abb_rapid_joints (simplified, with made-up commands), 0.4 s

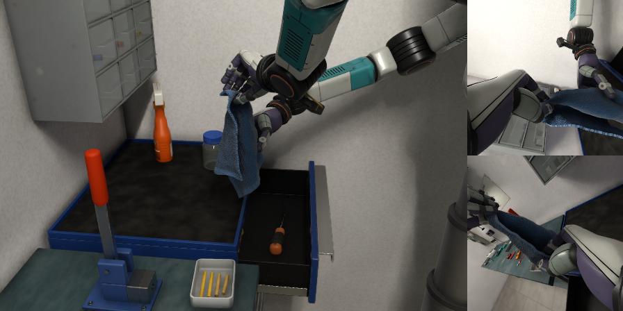R joints 50 -3 -82 55 132 -38 -2, 386 306 341, -73 65 -23, 69 70 -18, 0, tips 14 40 123, 20 53 120, 4 51 125, -12 48 119, -28 50 106. L joints 13 109 -58 136 -63 -33 107, 391 349 470, 70 17 -69, -58 71 -41, 0, tips 16 -39 122, 19 -54 121, 5 -51 124, -13 -48 119, -28 -50 106. Torso joints 648. Camera -232 933 765, 66 -60 -45, -68 -73 -2
T_ROB_R: MoveAbsJ [49.7,-3.1,-81.7,55.1,131.7,-38.2,-1.8], v10, fine, tool0;
T_ROB_R: g_MoveTo 0.0;
T_ROB_R: Set_thumb [14.3,39.8,123.1];
T_ROB_R: Set_index [20.5,52.9,120.5];
T_ROB_R: Set_middle [4.4,50.8,124.6];
T_ROB_R: Set_ring [-12.4,48.1,119.0];
T_ROB_R: Set_little [-27.8,50.3,106.2];
T_ROB_L: MoveAbsJ [13.3,108.8,-57.8,135.9,-63.1,-32.8,107.0], v10, fine, tool0;
T_ROB_L: g_MoveTo 0.0;
T_ROB_L: Set_thumb [16.3,-39.1,122.0];
T_ROB_L: Set_index [19.0,-53.9,120.7];
T_ROB_L: Set_middle [4.6,-50.7,123.5];
T_ROB_L: Set_ring [-12.7,-47.6,119.2];
T_ROB_L: Set_little [-27.6,-50.2,105.8];
Set_torso [647.8];

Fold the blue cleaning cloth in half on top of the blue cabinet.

T_ROB_R: MoveAbsJ [61.9,-1.3,-93.9,60.8,127.9,-32.0,12.6], v150, fine, tool0;
T_ROB_R: Set_thumb [17.6,61.7,113.3];
T_ROB_R: Set_index [20.0,42.5,116.5];
T_ROB_R: Set_middle [4.9,42.0,120.4];
T_ROB_R: Set_ring [-12.4,48.0,119.0];
T_ROB_R: Set_little [-27.7,50.2,106.4];
T_ROB_L: MoveAbsJ [5.8,106.6,-45.5,138.9,-28.7,-39.2,86.4], v150, fine, tool0;
T_ROB_L: Set_thumb [19.4,-69.1,105.9];
T_ROB_L: Set_index [20.0,-36.0,113.3];
T_ROB_L: Set_middle [5.0,-41.1,118.6];
T_ROB_L: Set_ring [-12.6,-48.0,118.9];
T_ROB_L: Set_little [-27.7,-50.3,105.8];
